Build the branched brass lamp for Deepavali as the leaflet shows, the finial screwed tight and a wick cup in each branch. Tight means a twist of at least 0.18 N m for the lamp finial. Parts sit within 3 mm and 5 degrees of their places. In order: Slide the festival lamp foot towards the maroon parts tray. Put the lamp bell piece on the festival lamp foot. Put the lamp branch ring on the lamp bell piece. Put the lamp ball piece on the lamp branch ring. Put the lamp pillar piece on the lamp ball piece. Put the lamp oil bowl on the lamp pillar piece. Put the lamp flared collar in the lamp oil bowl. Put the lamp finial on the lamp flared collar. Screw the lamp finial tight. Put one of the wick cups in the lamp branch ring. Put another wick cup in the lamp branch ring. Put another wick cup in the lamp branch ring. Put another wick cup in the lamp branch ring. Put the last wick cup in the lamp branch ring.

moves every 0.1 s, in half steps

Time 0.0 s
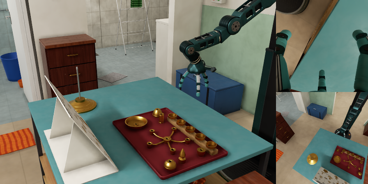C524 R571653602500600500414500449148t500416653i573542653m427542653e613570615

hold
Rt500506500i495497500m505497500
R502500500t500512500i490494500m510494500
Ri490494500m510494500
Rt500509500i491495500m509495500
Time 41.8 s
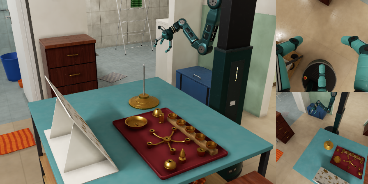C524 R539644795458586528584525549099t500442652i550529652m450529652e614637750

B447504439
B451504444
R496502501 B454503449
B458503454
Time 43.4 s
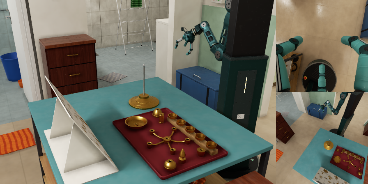C524 R578645779468587539595525521099t500442652i550529652m450529652e637637712

R499496494 B474499540
R499496492 B469499552
B463498561
B458497568
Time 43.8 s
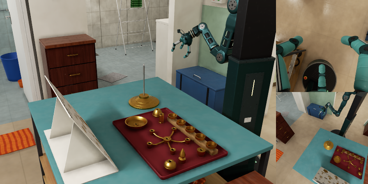C524 R568645756464586535591525533099t500442652i550529652m450529652e635637699

B453496576
R499498496 B449495580
B445495583
B442494585
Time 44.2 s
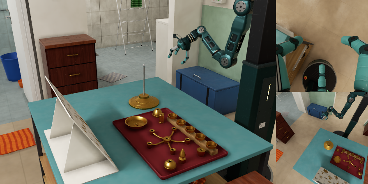C524 R557645716457586526582525552099t500442652i550529652m450529652e636637676

B440494588
B440493589
B439493588
B439493586
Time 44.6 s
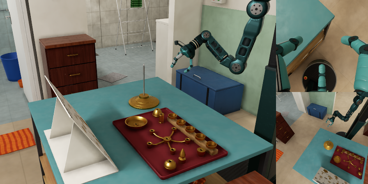C524 R557645667452586514566525571099t500442652i550529652m450529652e643637649

B440494582
B442494580
B444494577
B447495573
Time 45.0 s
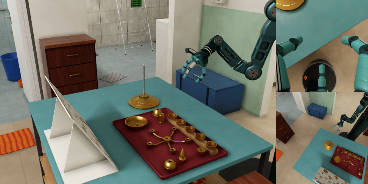C524 R568644623450586503547525585099t500442652i550529652m450529652e656637626

B451496566
R501500504 B455496560
B459496555
B465497547
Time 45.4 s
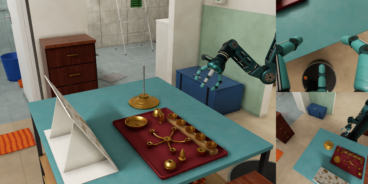C524 R584644593450586493531525592099t500442652i550529652m450529652e670637610

B471498537
B477498528
R497502505 B483498520
B490498511
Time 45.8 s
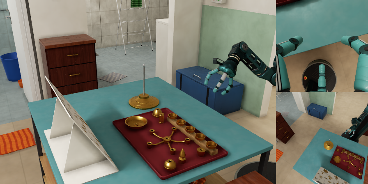C524 R593644580451586489523525594099t500442652i550529652m450529652e679637603

hold
R496502503
hold
hold
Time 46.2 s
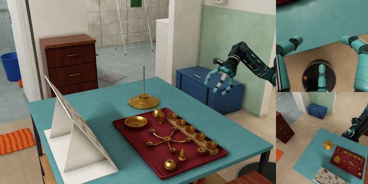C524 R593645580451586489524525594099t500442652i550529652m450529652e680637603

hold
hold
hold
hold
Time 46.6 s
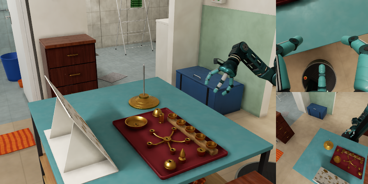C524 R593644580451586489523525594099t500442652i550529652m450529652e680637602

B500500500
B504500504
B514500515
B528501534
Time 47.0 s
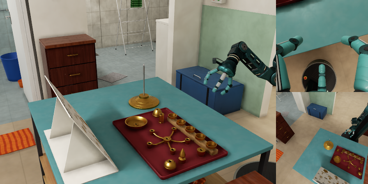C524 R591644580450586489523525594099t500442652i550529652m450529652e678637603

R494504501 B541503558
B553504574
R492504497 B560506580
B564507583
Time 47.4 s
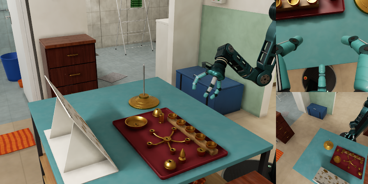C524 R574645563454586480505525597099t500442652i550529652m450529652e658637602

R501500496 B565507583
B562507575
B555506566
B544505551
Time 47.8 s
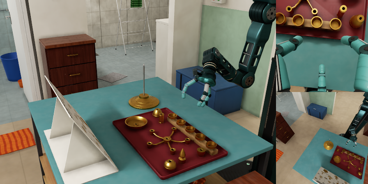C524 R559645541459586471486525596099t500442652i550529652m450529652e634637596

R502498502 B532504534
B517503517
hold
hold
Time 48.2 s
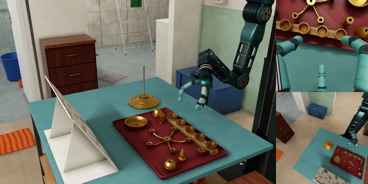C524 R556645536460586469481525595099t500442652i550529652m450529652e625637593

R505496503
hold
hold
hold
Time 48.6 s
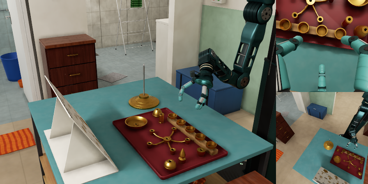C524 R556645536460586469481525595099t500442652i550529652m450529652e626637593

hold
hold
R503506492506504489500 B500500500
R503514479515508476500
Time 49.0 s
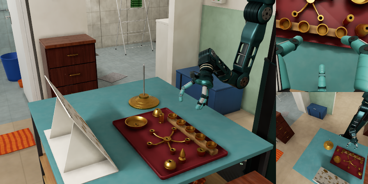C524 R557645535464589472484523596100t500442652i550529652m450529652e624636593

R505524465521512465500
R506530459526514458500
R508532460527514460500
R508530469523514464500
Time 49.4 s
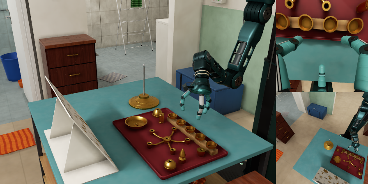C524 R559652528489599492498508600100t500442652i550529652m450529652e613632582

R507534477518510473500
R504534483514506482500
R503524492507504491500
hold
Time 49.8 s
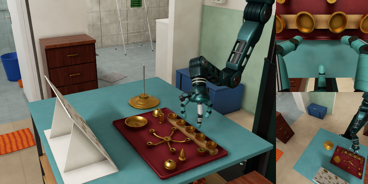C524 R560658525500600500503500600100t500442652i550529652m450529652e609629577

hold
hold
R498518500
R498538498
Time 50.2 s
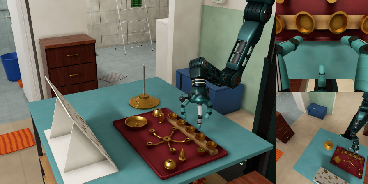C524 R560660525500600500503500600100t500442652i550529652m450529652e609629578

R498546498
R500538500
R507524505
R516512510
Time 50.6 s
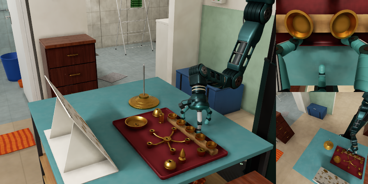C524 R561667525500600500503500600100t500442652i550529652m450529652e611631579

R520502511
R524502513500498500500
R535502519
R550502527
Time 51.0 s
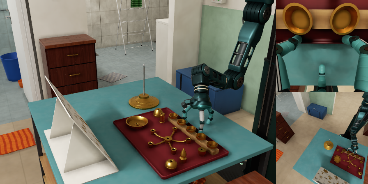C524 R564667527498600499503501600102t500440652i552530652m450529652e615632582

R564500535
R568500537t500503500
R568502537i498499500
R563502533
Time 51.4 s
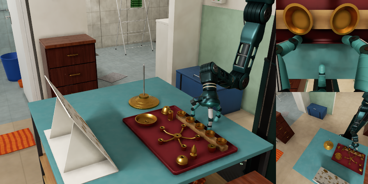C524 R575667533498600499503501600102t500441652i552530652m450529652e623636587

R563502533
R563502533i497498500
R559500532t500503501i497498501
R550500527
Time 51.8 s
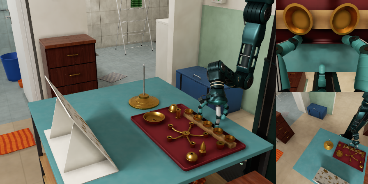C524 R584667538498600499503501600102t500441653i552530653m450529652e631637593

R526502514
R504502501t500504500i496498500
hold
R500502500
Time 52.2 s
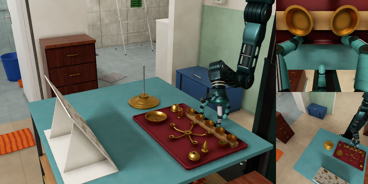C524 R585667539499600500503500600100t500442653i551529653m450529652e632638594

hold
Ri497498500
R502498500
R502474500t500502500
R500450498500498500500t500500499i499499500m503498501
R485440492500490502500t500499500i501500500m508496501
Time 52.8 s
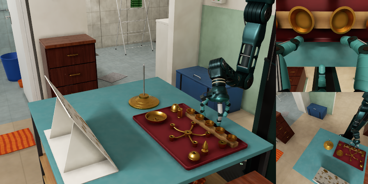C524 R585662538499600500502500600097t500444653i549528653m450529652e630637592

R463448485498478502500t500498500m511494500
R437462473499464504500i502501500m510494500
R415474460499452506500m510494500
R398488448499442508500t500506500i492496500m505497499
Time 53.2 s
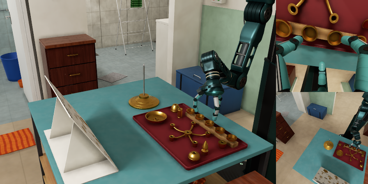C524 R574653533496600498479501598091t500442653i550529653m461522653e616633583

R388500441497436508500t500518498i478487497m517490495
R390510441497436510500t500504500i497498500m503498500
R397514446496440513500t500504500i498499500
R415514456498448512500t500504501i500500501
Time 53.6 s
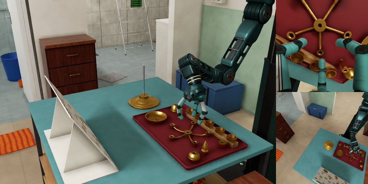C524 R551655521491599494439499579072t500451652i541524652m469518652e597621572

R430512466499456510500t500509500
R440508474499458510500t500505500
R440506478500456512500t500505500i496497500
R437504483502446514500t500504499i495497499m505497499
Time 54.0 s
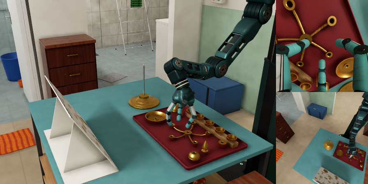C524 R537657515487599491417494556065t500458653i537521653m467519653e585609565

R436504489503436518500t500514496i483490495m517490494
R441500498503430522500t500502500i498499500m501499500
R452500505505428523500t500498501m495503501
R461500510508430525500
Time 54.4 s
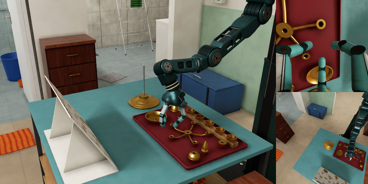C524 R525657514478597485403480511052t500464652i530517652m473516651e576594560

R465502511508430527500
R470502514512430527500
R472500518516430524500
R475496520519430519500
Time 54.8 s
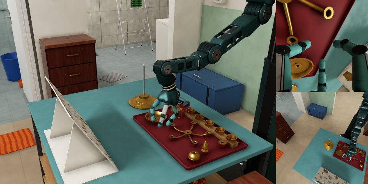C524 R518657517470593480415464462060t500462652i533519652m467519652e575591558

R477490520521430517500
R483486521524430513500
R488484526527432508500
R493490533527432504500
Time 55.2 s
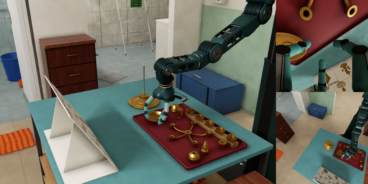C524 R514655522472594480448468421060t500462652i533519652m467519652e576589557

R500500540527430502500
R509506547526430500500
R517504548524434499500
R522500543520442497500
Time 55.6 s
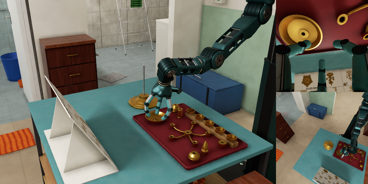C524 R516655531480597486493484402060t500462652i533519652m467519652e580599560

R524498539516450498500
R525496535514454498500
R527494536512454498500
R533490544512444498500
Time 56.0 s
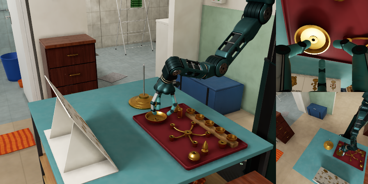C524 R521654539486599490527494404060t500462652i533519652m467519652e587610564

R538488553514434498500
R543490558514428498500
R541492559514426496500
R539496559514426496500
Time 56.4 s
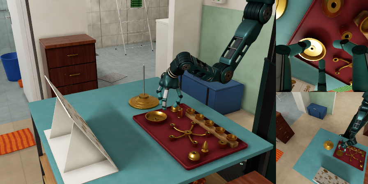C524 R529652551492599494569501428060t500462652i533519652m467519652e597622574

R537498557512426496500
R534502554510430497500
R531504550508434497500
R528508542505444495500
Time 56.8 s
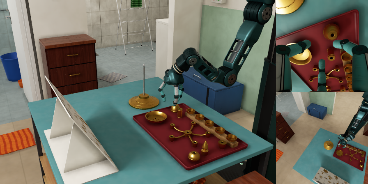C524 R537652562497600498595503470060t500462652i533519652m467519652e606629583

R523512533505454495500
R518518526504462497500
R513520520502470498500
R508514513502482498500
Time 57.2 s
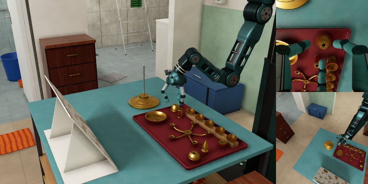C524 R541655568499600500600501499060t500462652i533519652m467519652e611632588

hold
hold
hold
R500516498
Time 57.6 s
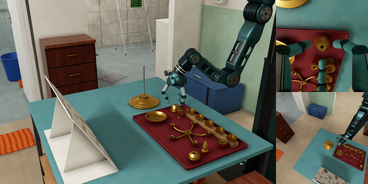C524 R541656569500600501600500502060t500462652i533519652m467519652e611633589

R502532500
R502540500498500500500
R500536502
R500532500
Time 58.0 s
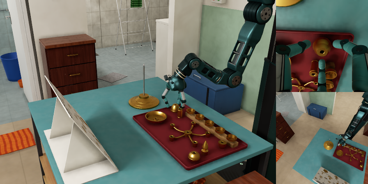C524 R541663569500600500600500502060t500462652i533519652m467519652e614634590

R500530500
R500518500
R500506500
hold
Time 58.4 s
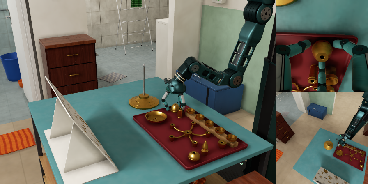C524 R541667569500600500600500502060t500462652i533519652m467519652e616634591

hold
Rt500505500i496498500m504498500
hold
Rt500505500
Rt500505500i496498500m504498500
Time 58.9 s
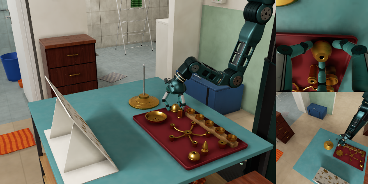C524 R541667569500600500600500502053t500467652i532518652m471517652e616634591

Rt500505500i496498500m504498500
Rt500502500i496497500m504498500
Rt500499500m504498500
Ri495497500m499500500
hold
Ri495497500
hold
Ri495497500
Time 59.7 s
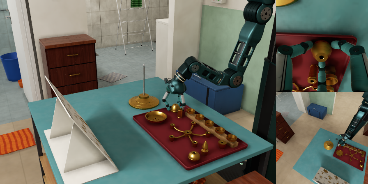C524 R541666569500600500600500502050t500467653i529517653m472516653e616634591

Ri494497500
Ri494496499
Ri493496499
Ri493496499
Rt500501500i498499499m501500500
Rt500511496i486492494m513493495
Rt500521492i475485487m524486488
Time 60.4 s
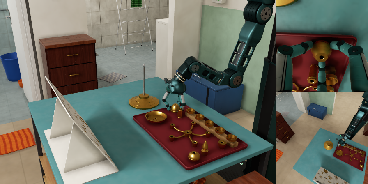C524 R541667569500600500600500502045t500468653i526515653m473515652e616634591

Rt500527488i467481480m532482482
hold
Rt500525489m530483483
hold
R500498498i469482481
hold
